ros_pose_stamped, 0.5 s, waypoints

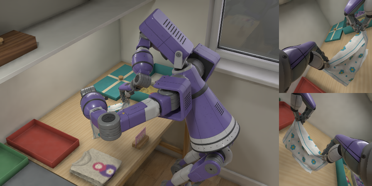R 392 46 196, 12 -9 -99, 97 -20 13, 0, tips 15 39 124, 21 51 126, 4 51 126, -12 47 121. L 508 189 196, 11 -9 -99, -58 80 -14, 0, tips 15 -37 125, 22 -49 125, 3 -45 125, -13 -47 122. Base. Camera -427 1374 1281, 40 -73 -55, -88 -48 0
right_pose: {position: {x: 0.3921, y: 0.0461, z: 0.1958}, orientation: {x: 0.773, y: 0.630, z: 0.015, w: 0.074}}
right_gripper: {position: 0.0000}
right_thumb: {thumb_x: 0.0146, thumb_y: 0.0390, thumb_z: 0.1244}
right_index: {index_x: 0.0213, index_y: 0.0513, index_z: 0.1258}
right_middle: {middle_x: 0.0041, middle_y: 0.0509, middle_z: 0.1257}
right_ring: {ring_x: -0.0123, ring_y: 0.0467, ring_z: 0.1212}
left_pose: {position: {x: 0.5077, y: 0.1890, z: 0.1958}, orientation: {x: -0.308, y: 0.948, z: -0.062, w: 0.040}}
left_gripper: {position: 0.0000}
left_thumb: {thumb_x: 0.0154, thumb_y: -0.0375, thumb_z: 0.1251}
left_index: {index_x: 0.0221, index_y: -0.0494, index_z: 0.1254}
left_middle: {middle_x: 0.0027, middle_y: -0.0451, middle_z: 0.1248}
left_ring: {ring_x: -0.0126, ring_y: -0.0472, ring_z: 0.1218}
base: {forward: 0.0000, left: 0.0000, turn_left: 0.000}

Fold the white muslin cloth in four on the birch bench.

right_pose: {position: {x: 0.4304, y: 0.0155, z: 0.1490}, orientation: {x: 0.766, y: 0.636, z: 0.016, w: 0.086}}
right_gripper: {position: 0.0009}
right_thumb: {thumb_x: 0.0194, thumb_y: 0.0715, thumb_z: 0.1080}
right_index: {index_x: 0.0190, index_y: 0.0313, index_z: 0.1166}
right_middle: {middle_x: 0.0049, middle_y: 0.0404, middle_z: 0.1198}
right_ring: {ring_x: -0.0123, ring_y: 0.0466, ring_z: 0.1211}
left_pose: {position: {x: 0.5456, y: 0.1587, z: 0.1490}, orientation: {x: -0.300, y: 0.950, z: -0.073, w: 0.048}}
left_thumb: {thumb_x: 0.0191, thumb_y: -0.0727, thumb_z: 0.1075}
left_index: {index_x: 0.0182, index_y: -0.0290, index_z: 0.1155}
left_middle: {middle_x: 0.0056, middle_y: -0.0372, middle_z: 0.1199}
